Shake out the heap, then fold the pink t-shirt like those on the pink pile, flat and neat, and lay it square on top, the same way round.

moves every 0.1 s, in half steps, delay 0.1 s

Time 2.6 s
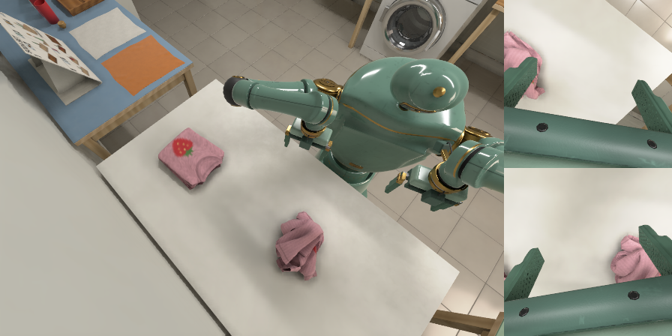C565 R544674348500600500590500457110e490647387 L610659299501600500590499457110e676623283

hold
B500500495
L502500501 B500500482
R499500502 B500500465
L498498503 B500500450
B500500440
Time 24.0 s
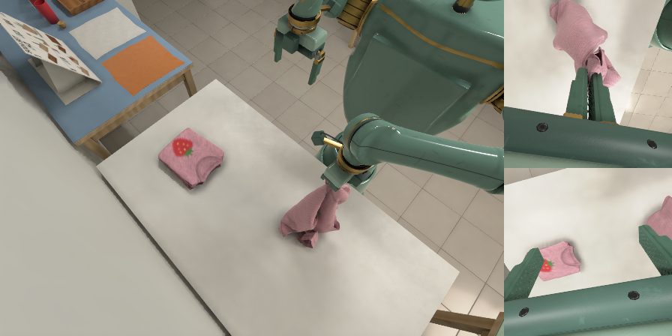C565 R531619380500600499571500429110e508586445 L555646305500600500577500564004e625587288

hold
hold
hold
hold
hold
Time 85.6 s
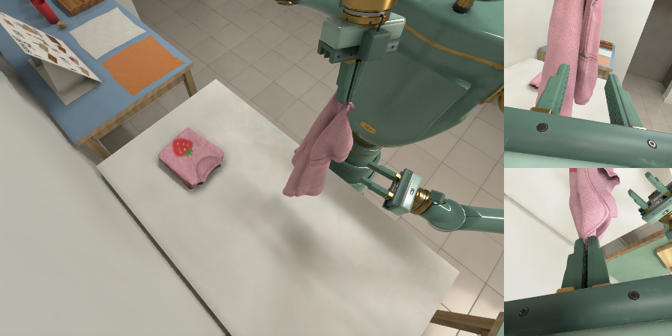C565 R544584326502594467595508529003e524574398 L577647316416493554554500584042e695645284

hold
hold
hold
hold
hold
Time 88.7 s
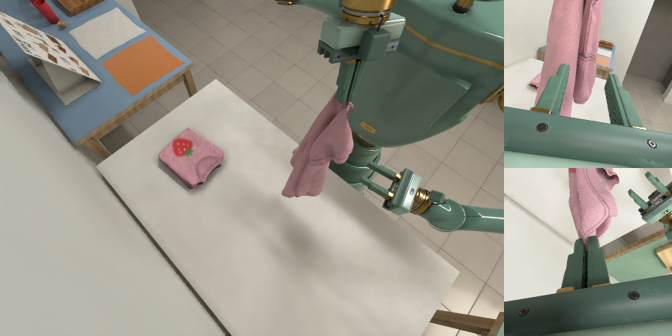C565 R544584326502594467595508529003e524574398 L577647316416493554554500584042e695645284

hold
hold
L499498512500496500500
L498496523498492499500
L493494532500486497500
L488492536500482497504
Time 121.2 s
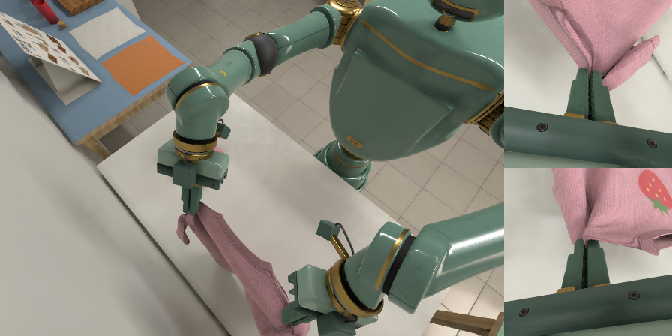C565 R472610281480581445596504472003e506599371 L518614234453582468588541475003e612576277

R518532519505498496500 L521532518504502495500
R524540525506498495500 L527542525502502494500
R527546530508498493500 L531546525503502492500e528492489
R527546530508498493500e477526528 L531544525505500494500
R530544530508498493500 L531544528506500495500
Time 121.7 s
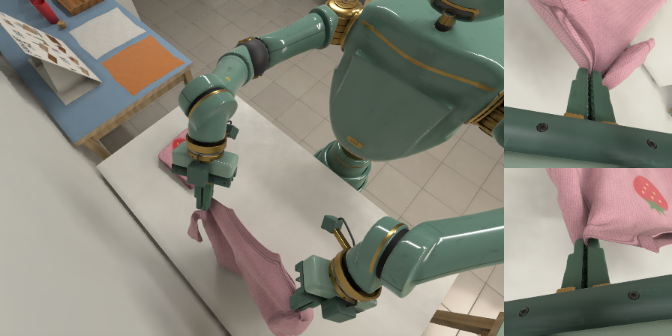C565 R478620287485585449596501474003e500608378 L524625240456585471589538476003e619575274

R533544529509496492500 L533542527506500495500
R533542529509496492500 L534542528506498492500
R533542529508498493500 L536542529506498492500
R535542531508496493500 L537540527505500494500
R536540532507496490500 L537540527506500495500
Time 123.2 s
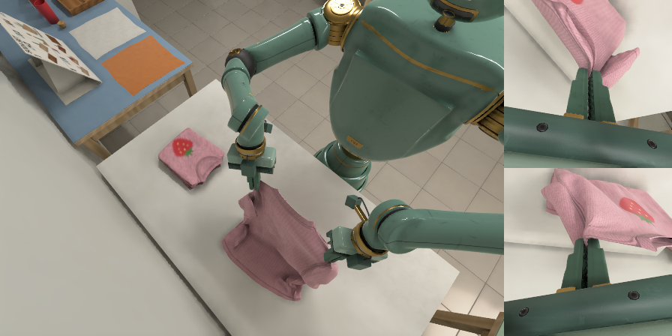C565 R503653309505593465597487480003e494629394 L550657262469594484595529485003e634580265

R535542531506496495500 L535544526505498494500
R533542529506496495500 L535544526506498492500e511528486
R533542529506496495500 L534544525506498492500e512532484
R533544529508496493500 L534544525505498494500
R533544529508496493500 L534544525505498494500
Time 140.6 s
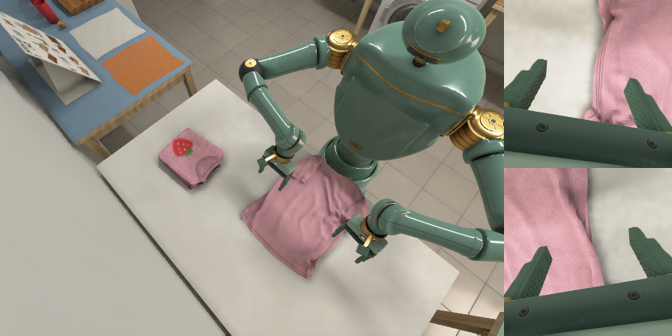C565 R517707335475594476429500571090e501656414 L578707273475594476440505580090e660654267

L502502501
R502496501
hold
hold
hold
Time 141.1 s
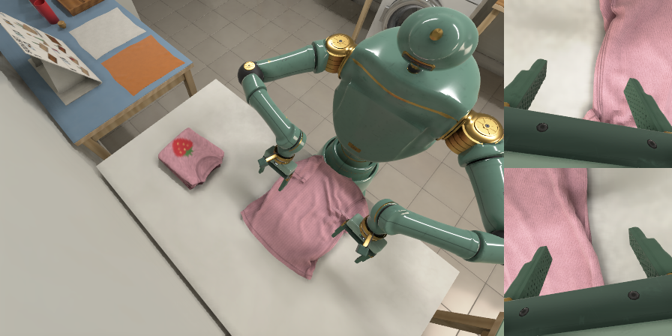C565 R517707335475594475429500571090e500657413 L578707273475594476440505580090e660656267

R490504490499500502497 L489502494499498502496
R478504476498500503489 L478502486496498505489
R464506461495500504500 L464504478497496508500
R456508452494500505481 L454506471497494508492
R451508449492500507500 L451508469497492508500
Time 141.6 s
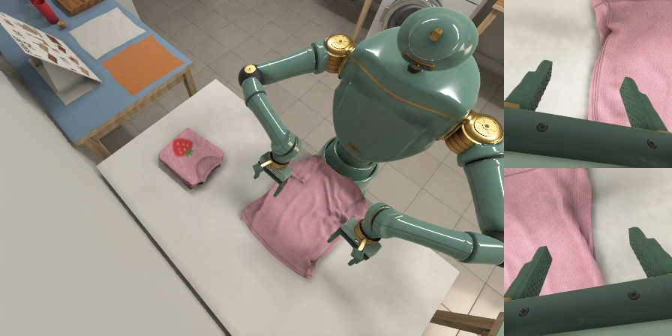C565 R510709327473592473429500571090e502658410 L570708268472592473437504578071e655658267

R449508447492500507474 L451508469496492509492
R451506446492500507500 L451506469496494509500
R451506446494500508492 L451506469496494509493
R448508446494500508500 L451506469496492509500
R451508449492500507496 L451506469494494511496
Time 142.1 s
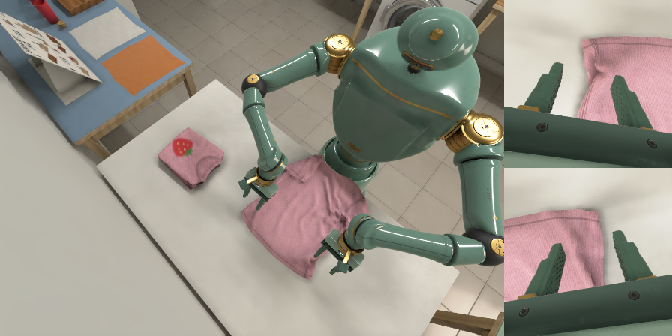C565 R497711314468589469430500571056e504660403 L558710260468589468432502574056e648660269

R461504459492500507500 L460504473496496509500
R473502470 L474502481498496506500
R485500484 L486500492
hold
L500500500499500502500
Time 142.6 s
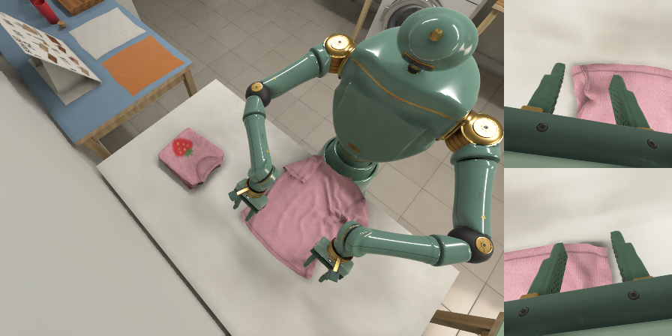C565 R489712305465587466430500571052e507662396 L551711255465587465430500571052e642663270

R502498501499500502500
L502498501
R502502501 L502500501500500500503
R504510505 L503510500
R506520509500500500496 L504522498500500500495
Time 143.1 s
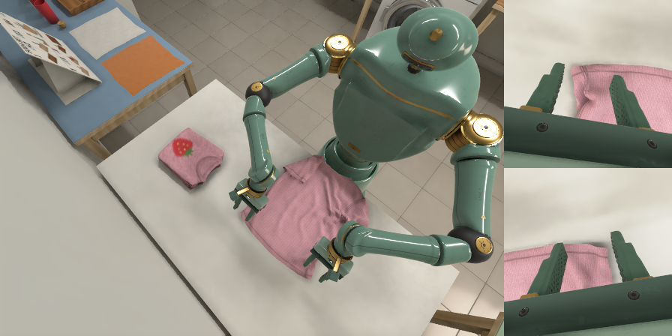C565 R490713306465587465430500571052e507663396 L551713255464587465430500571055e642663271

R508534513e496512512 L504534498
R510544517497500500500e494510515 L505544496500498500497
R510550520 L506550495
R512548521500500500496 L504548495
R510538517500500500500 L504540498
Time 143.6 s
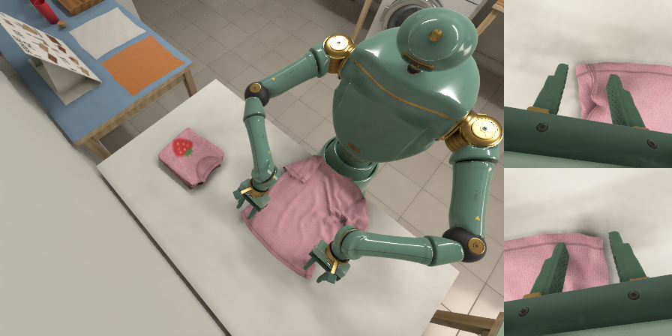C565 R492723310464586464430500571044e506666400 L552723254465587465429500571045e643668271

R507526510 L504528498
R504514505 L503512500
L502504501500500500503
hold
hold
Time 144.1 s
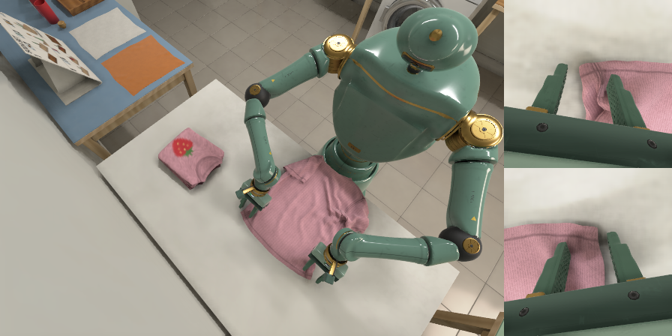C565 R493729312464586464430500571044e506670401 L552728253465587465429500571048e643672272

L500498500499500502496
hold
L502498501500500500500
hold
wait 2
R502500501 L500502500
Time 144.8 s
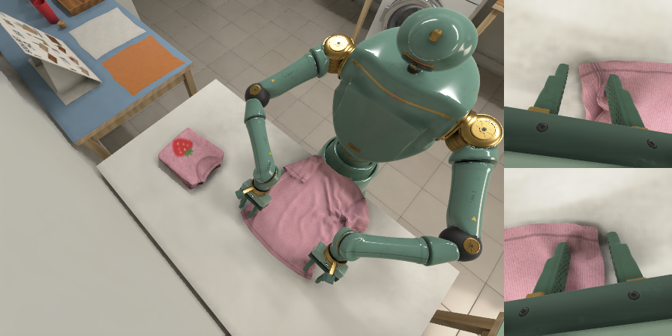C565 R493728311464586464430500571044e506670401 L552728253465587465429500571044e643672272

R502502501 L500504500
R502504501 L502504501
R500504500 L502504501
R500504500 L502504501
L500504500
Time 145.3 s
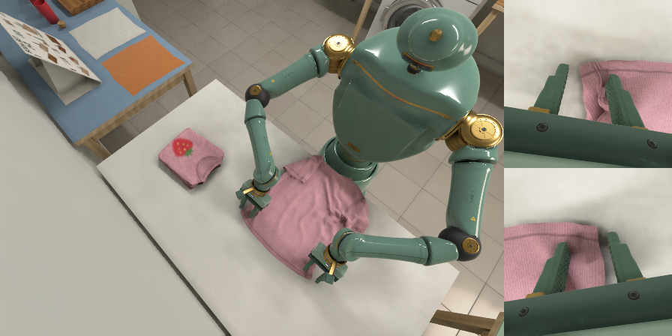C565 R493730311464586464430500571044e507670401 L552730253465587465429500571044e643673272

L500504500
R500502503
L500502503
hold
hold
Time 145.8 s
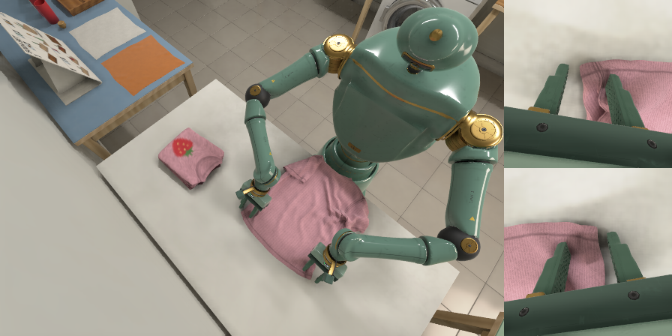C565 R493730312464586464430500571044e507670401 L552731253465587465429500571044e643673273

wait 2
L500502500
R500502500 L501504498
R500504500 L500504500
L502504501
L502506501
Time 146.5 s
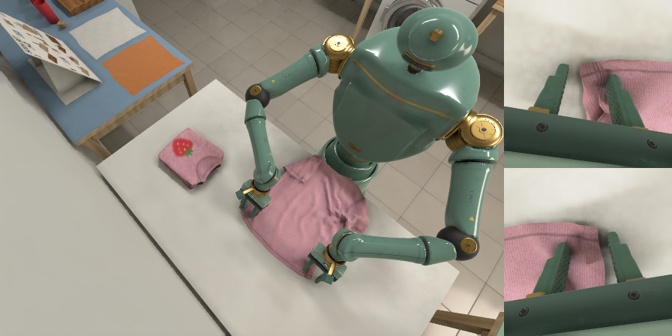C565 R493730311464586464430500571044e507671401 L552732253464586465429500571044e643674273

L500506500
L500504500
L500506500
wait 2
R500504500500500500493 L500504500500500500492
hold
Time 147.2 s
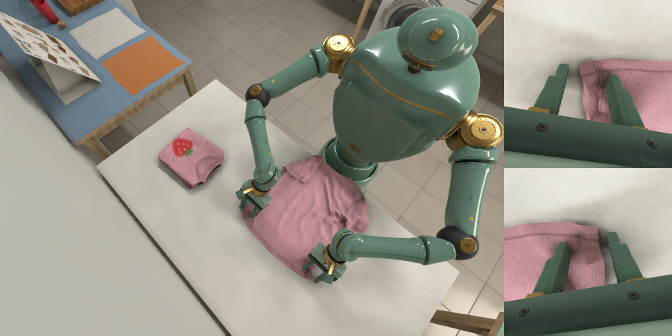C565 R493730311464586464430501571043e507671402 L552732253464586465429499571039e643674273

hold
hold
R500504503502500501493 L501504498500500497493
hold
R499504502
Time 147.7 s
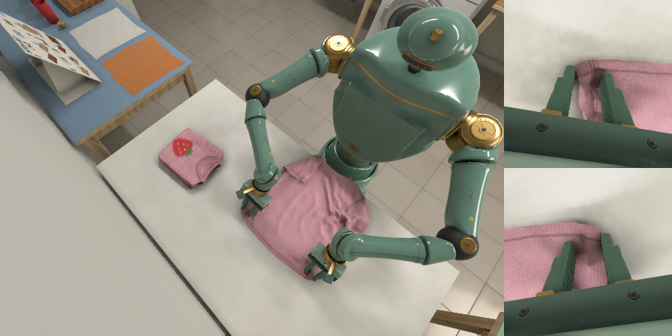C565 R493730311464586463430501571030e507671402 L552732253464586465429500571029e643674273

R499504502503500500497
hold
hold
R499506502500500500493 L501504498500500500490
L501506498500500500490
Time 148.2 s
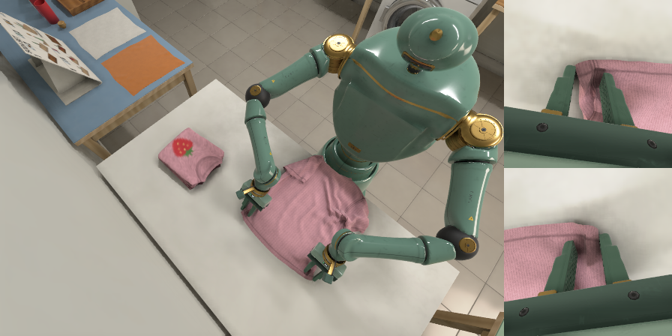C565 R493730311464586464429501571020e507671402 L552732253464586465430499571027e643674273

R499504502
L501504498
R499504502503500500492 L501504498500500497493
hold
R499506502
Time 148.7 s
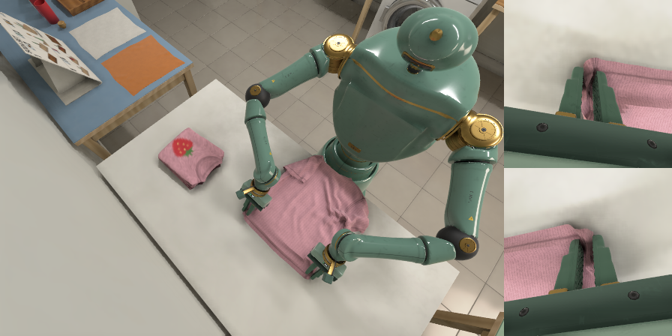C565 R493730311464586464429501571013e507671402 L552732254464586465430500571013e643674273

hold
R499504502500502500495 L501506498500500500495
hold
R499504502502500501500 L504504498
hold
R499506502503500500495 L501506498500498497495
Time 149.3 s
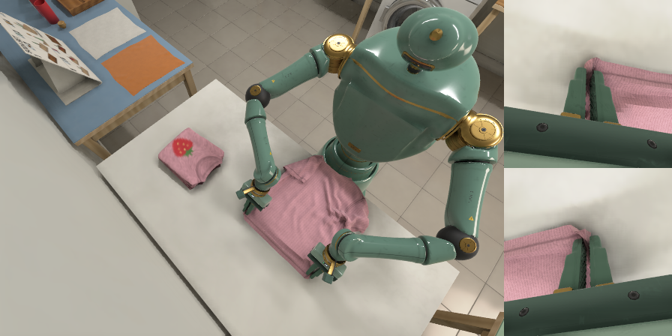C565 R493730311464586464430501571006e507671401 L552732254463586465430499571007e643674273

hold
L501504498
R498504503
hold
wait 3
R498496499 L500496497
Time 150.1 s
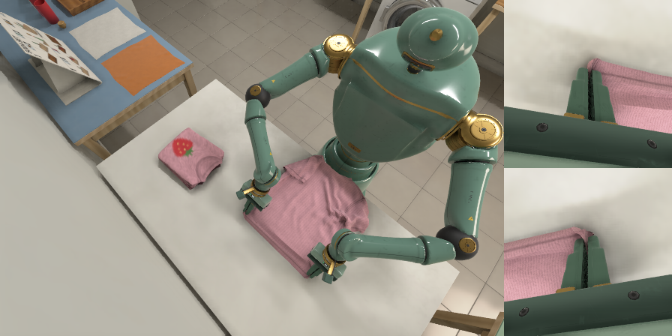C565 R493730311464586464429500571003e507671401 L552732254464586465429500571003e643674273

R496488495 L495488496
R490482490 L490482493500502500500
R487482488 L486484489
R483490482 L482490484
R478496479 L478496479
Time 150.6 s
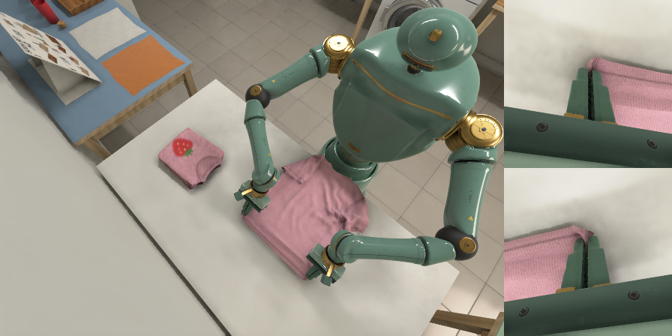C565 R491727309464587465430500571003e507669399 L550729252464587465430500571003e641673273

R475498477 L473498475
R472498474 L470498473
R471498471 L473498473
R473500473 L473500473
R475500477 L475500477
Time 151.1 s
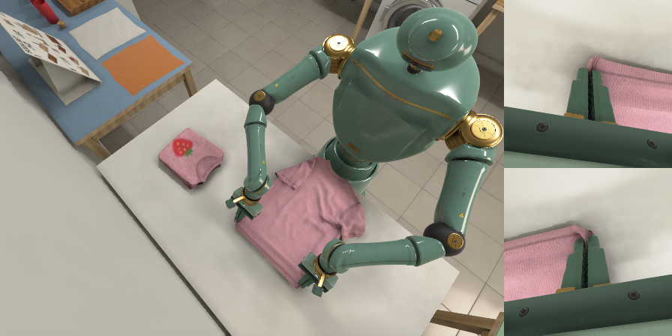C565 R484727302465587465429500571003e511669392 L543729245464587465430500571003e633672276

R479504482 L478502479
R485508486 L485508484
R492512491 L491512488
R495508496 L496508495
hold
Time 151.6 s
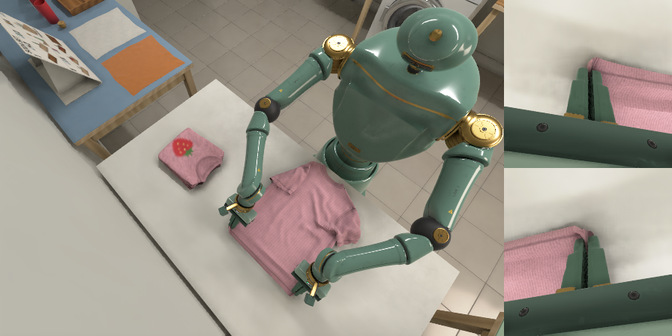C565 R479729297465587465429500571003e515670386 L537731239464587465430500571003e625673280

hold
hold
L501498498498500499521
L504496498498500499533
L506490499
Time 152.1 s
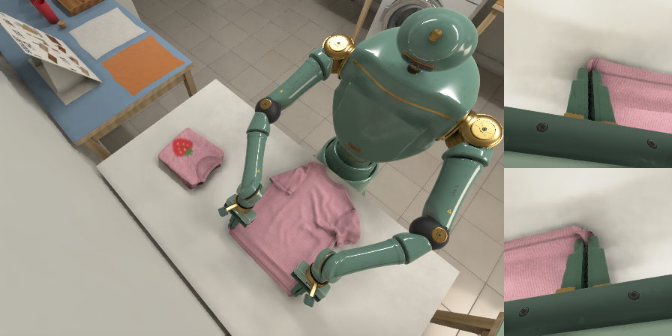C565 R479729297464586465430500571003e515670386 L538731239465587465430500571033e625672280

L506486502
L506490502
hold
hold
hold
L505482504500500500506
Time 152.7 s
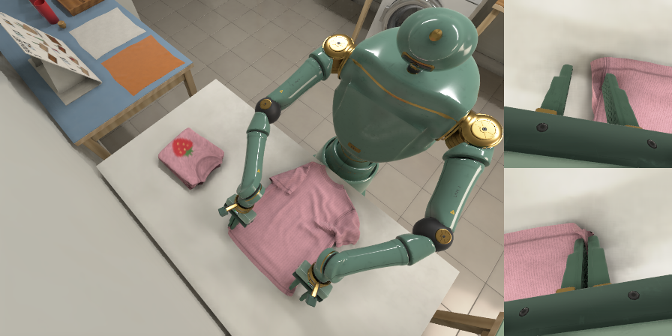C565 R479729297464586465430500571003e515670386 L539729239465587465430501571036e627672279

L511464508502500501518
L519446514
L527440517501500498509
L532438521
L534444525501500498506
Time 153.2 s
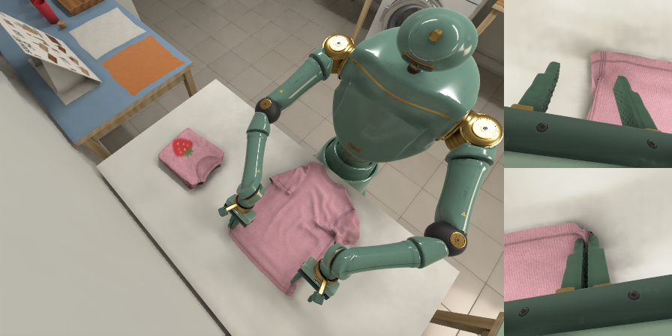C565 R479729297464586465430500571003e515670386 L543718242465587465430500571063e634665273

L537450527
L541452528504500498505
L545454531505500496500
L545454533504500495506
L548458536
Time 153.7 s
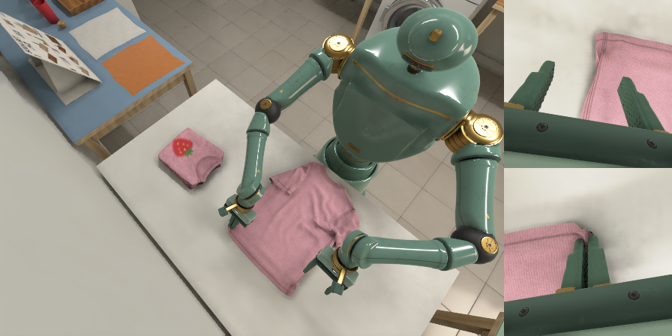C565 R479729297464586465430500571003e515670386 L554704250466588467430499571080e645658269

L550460537502500497506
L553462539
L556464542504500495505
L559468544
L561472545504500495506
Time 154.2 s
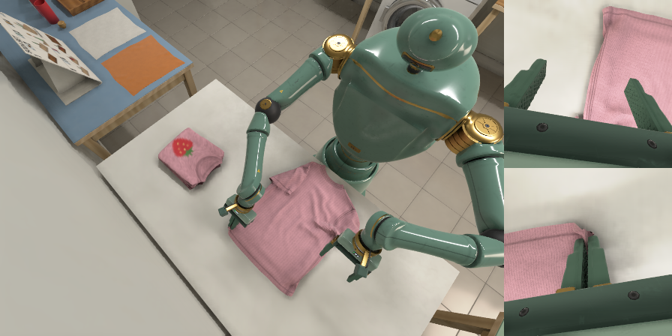C565 R479729297464586465430500571003e515670386 L567694261468589468430500571091e657652267

L563474549
L565480550504500498503
L556486542504500498500
L542492531502500497500
L520496517
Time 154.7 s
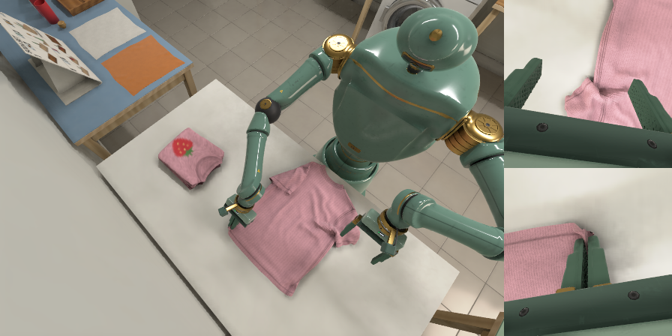C565 R479729297464586464430500571003e515670386 L583689273469590470430499571100e668649267

L505498506
hold
hold
L505512506504500495488
L509528514510500490465
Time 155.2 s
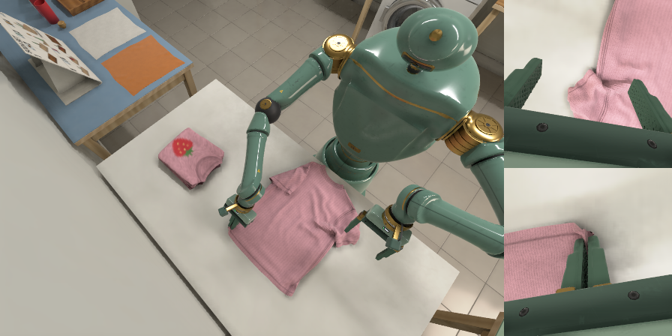C565 R479729297464586465430500571003e515670386 L585690275471591471430500571088e668649267

L513546520516500485500
L513558522520500480476
L515562524521500478500
L515562524521500478476
L513564520521500478500
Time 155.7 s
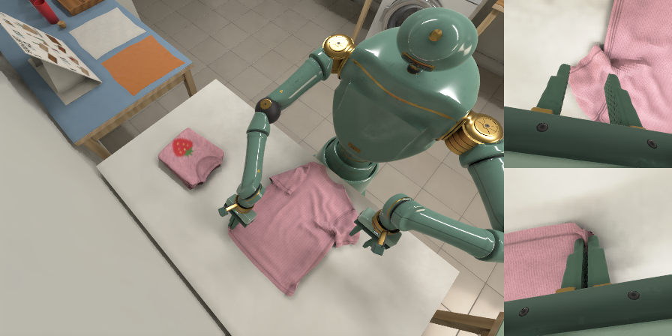C565 R479729297464586465430500571003e515670386 L588705280488599489429500571017e663655267

L511564516520500480493
L507562510515500484500
L504562508508500489500
L504562505
L502560504
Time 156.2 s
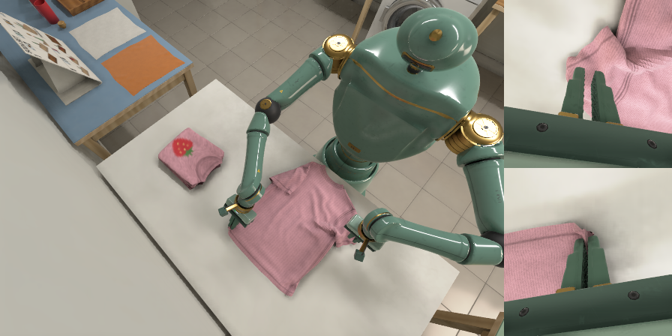C565 R479729297464586465430500571003e515670386 L590720283501600500430500571010e659661267

L502550501
L502536501
L500518503
hold
L500498500502500501497
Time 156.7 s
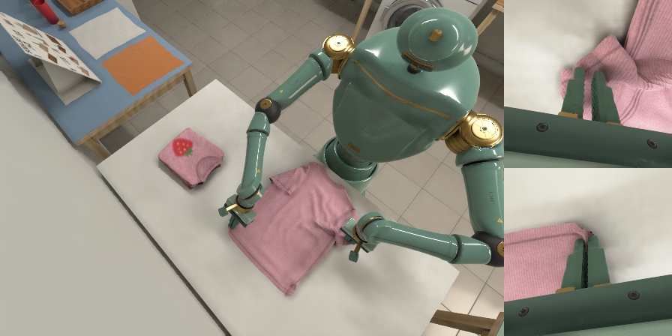C565 R479729297464586465430500571003e515670386 L590731283501600500429500571010e659667268

hold
hold
L502500501500500500506
hold
hold
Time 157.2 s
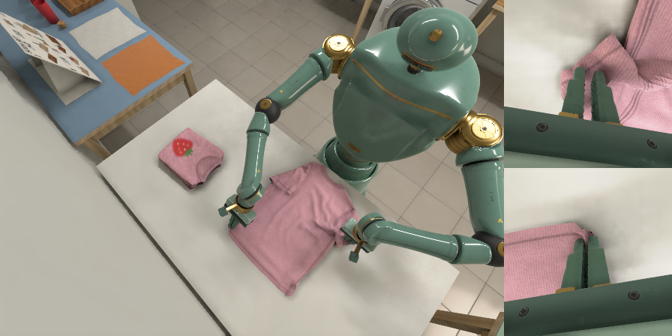C565 R479729297464586465430500571003e515670386 L590731283500600501430500571009e660667268

L500498500499500502497
hold
hold
L502500501500500500507
hold
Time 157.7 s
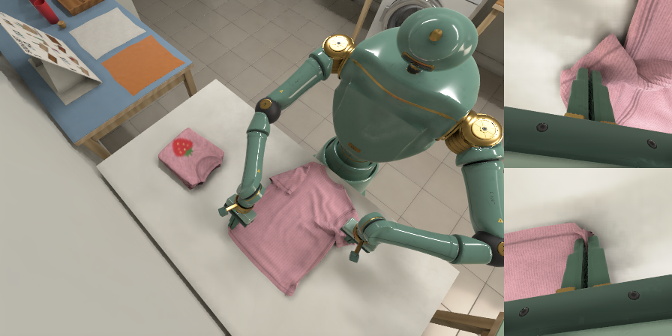C565 R479729297464586465430500571003e515670386 L590731283500600501429499571009e660667268

hold
L499500502
L499502502
hold
L502500501
L502500501
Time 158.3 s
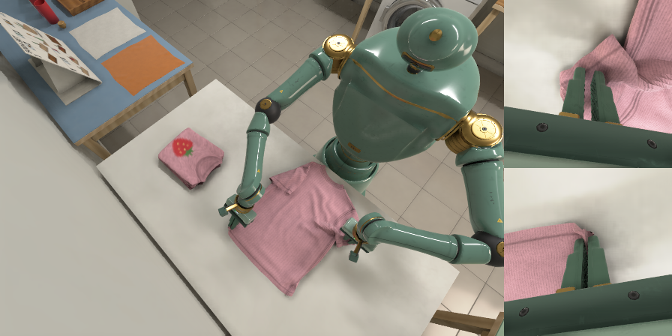C565 R479729297464586465430500571003e515670386 L590731283500600501429500571009e660667269

L502502501
L500502500
L500502500
hold
hold
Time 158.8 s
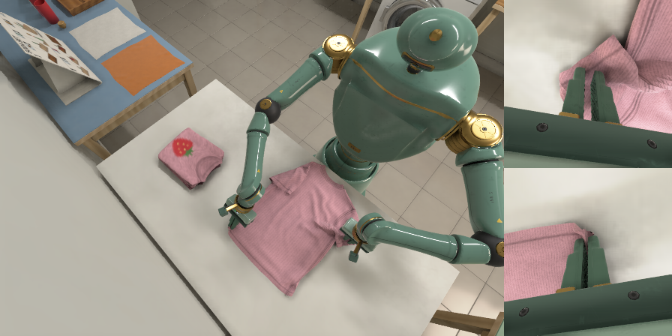C565 R479729297464586465430500571003e515670386 L590732283500600501429499571009e660667269

hold
L503500500
L507500498500496500500
L512500497500492500500
L516500495498490499497
L520502493498490499500
L520502493500488500500
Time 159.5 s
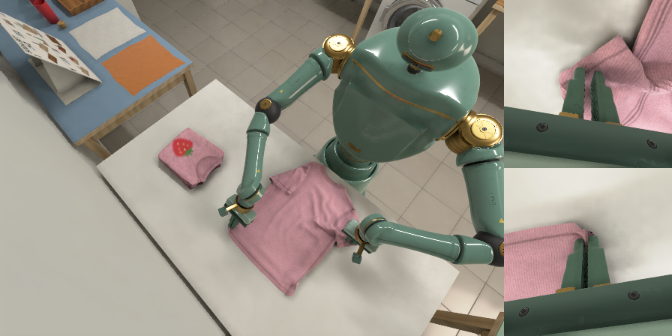C565 R479729297464586465430500571003e515670386 L592732282500600500426500567007e662668269

L520502493500488500507
L519502494500488500500
L518502493500488500500
L519502492500488500500
L520500493500488500500
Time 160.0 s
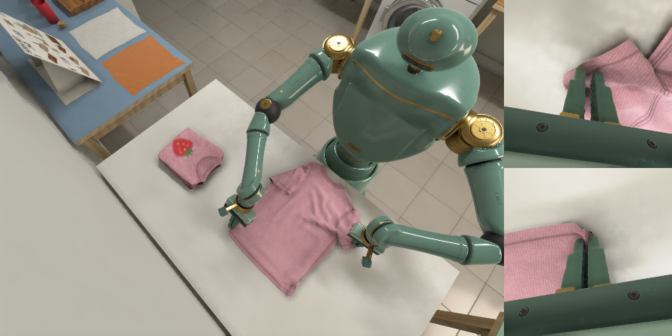C565 R479729297464586465430500571003e515670386 L597733280500600500419500559008e667668269

L520500493500488500500
L520502493501490498500
L520502493501488498500
L518502493500490500500
L514500495498492499500
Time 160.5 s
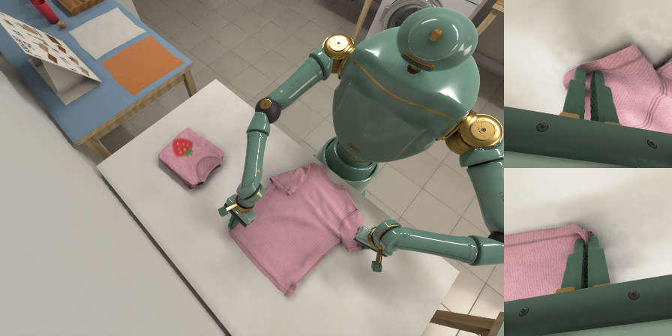C565 R479729297464586464430500571003e515670386 L602733278500600500413500549008e673667269

L510500497498494499500
hold
hold
hold
L503498500500500500508
L502484501500502500500
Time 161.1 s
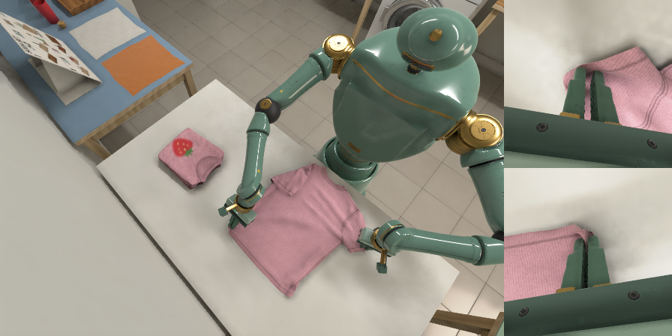C565 R479729297464586465430500571003e515670386 L604733278501600500411501546008e675667270

L499464502500506500517
L498444503500508500500
L495432506500510503510
L489430512498510506500
L482432521495510506511
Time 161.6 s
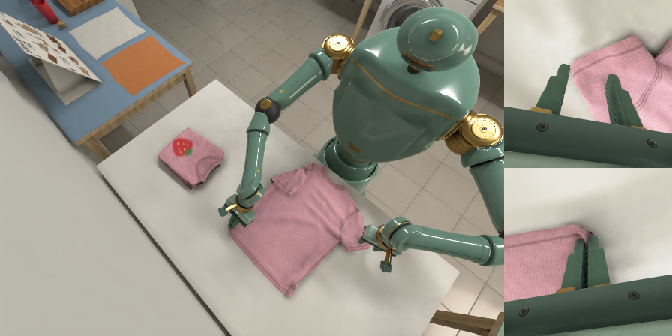C565 R479729297464586465430500571003e515670386 L603720278499600500414499551042e675661268

L472436531495510506500
L464438538496510505510
L458442546497510508500
L455444551497510508511
L453448553497510508500
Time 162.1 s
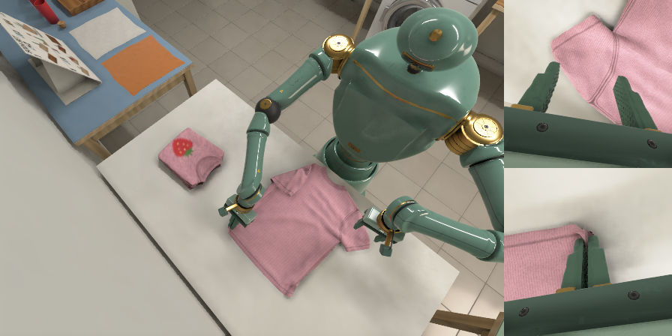C565 R479729297464586465430500571003e515670386 L594703288492600496420496559074e664655267

L451450553495510506510
L452454551495508506500
L451458549495508506510
L451462546495508506500
L448464546492508507511
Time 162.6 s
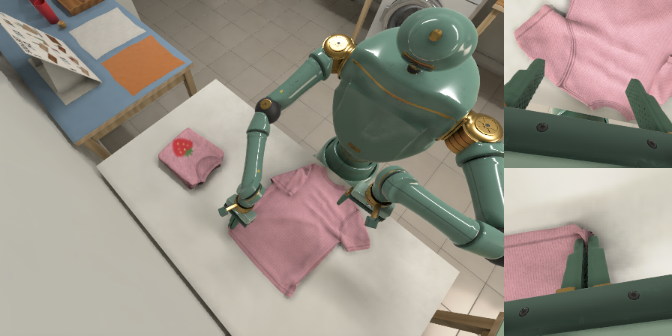C565 R479729297464586465430500571003e515670386 L580691301486599492425494566094e646649268

L444466545492508507500
L442470544494508505505
L451476536495506506500
L467484525496504505500
L483492512
